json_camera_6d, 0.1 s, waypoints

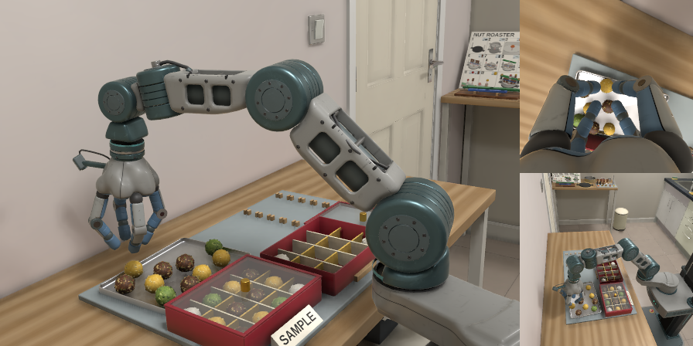R -240 120 1063, -5 94 33, 87 -12 47, 34, tips 0 -27 157, 26 0 157, 0 26 158, -26 0 158. Base. Camera 520, -5 -95 -30
{"arm": {"position": [-0.240, 0.120, 1.063], "rotation": [-0.483, -0.316, 0.817, 0.874, -0.118, 0.471], "gripper": 0.034, "thumb": [0.000, -0.027, 0.157], "index": [0.026, 0.000, 0.157], "middle": [0.000, 0.026, 0.158], "ring": [-0.026, 0.000, 0.158]}, "base": [0.000, 0.000, 0.000]}

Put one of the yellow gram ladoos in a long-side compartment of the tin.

{"arm": {"position": [-0.238, 0.144, 1.071], "rotation": [-0.472, -0.318, 0.822, 0.880, -0.109, 0.463], "gripper": 0.038, "thumb": [0.000, -0.029, 0.157], "index": [0.028, 0.000, 0.157], "middle": [0.000, 0.028, 0.158], "ring": [-0.028, 0.000, 0.158]}, "base": [0.000, 0.000, -0.001]}
